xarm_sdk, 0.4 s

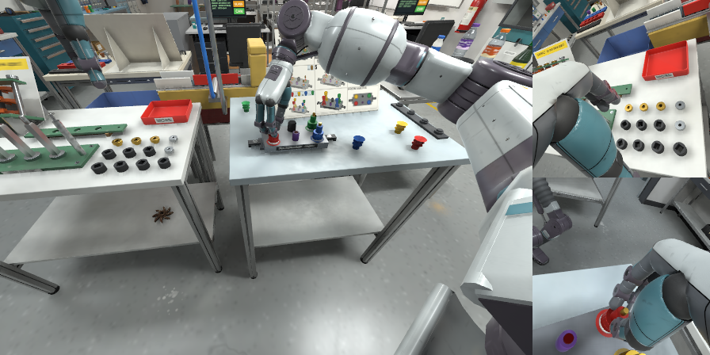R 624 -385 77, -1 -2 -100, -24 97 -2, 7, tips 20 43 152, 34 72 154, 8 70 153. L 768 -45 265, 0 0 -100, -100 0 0, 119, tips 22 14 152, 30 -130 154, 6 -130 154. Base. Camera 239 -51 380, 55 -44 -71, -62 -78 0
right.set_servo_cartesian([624.3, -385.1, 77.0, -179.0, -0.9, -166.4])
right.set_gripper_position(53)
right.move_thumb(20.2, 43.0, 152.4)
right.move_index(33.7, 72.0, 154.0)
right.move_middle(8.2, 69.7, 152.9)
left.set_servo_cartesian([768.2, -45.2, 264.7, 180.0, 0.0, -90.0])
left.set_gripper_position(850)
left.move_thumb(21.5, 13.5, 151.9)
left.move_index(29.9, -129.7, 153.6)
left.move_middle(5.8, -130.2, 154.5)
base.move(0.0, 0.0, 0.0)

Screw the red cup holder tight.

right.set_servo_cartesian([622.6, -385.6, 77.1, -179.6, -0.2, -215.3])
right.set_gripper_position(0)
right.move_thumb(24.3, 65.4, 144.4)
right.move_index(31.4, 60.4, 150.0)
right.move_middle(8.1, 61.6, 149.8)
left.set_servo_cartesian([768.0, -45.1, 264.9, 180.0, 0.0, -90.0])
base.move(0.0, 0.1, 0.0)
